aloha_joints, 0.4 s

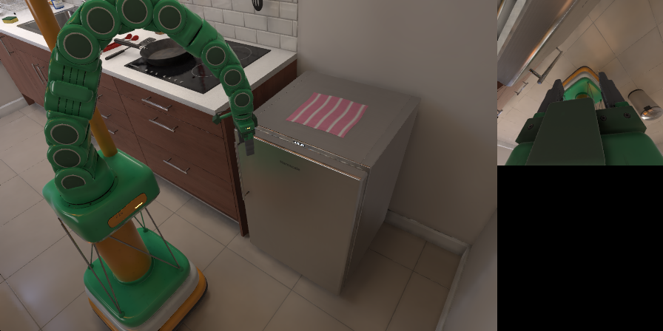R joints -53 10 -3 27 7 14 -8, 371 451 876, 0 1 -100, 85 -53 0, 69. Camera 995 -222 1601, -51 55 -67, 78 62 -9
[-0.921, 0.175, -0.046, 0.471, 0.123, 0.241, -0.133, 0.73]

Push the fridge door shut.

[-0.907, 0.153, -0.043, 0.472, 0.114, 0.264, -0.144, 1.00]
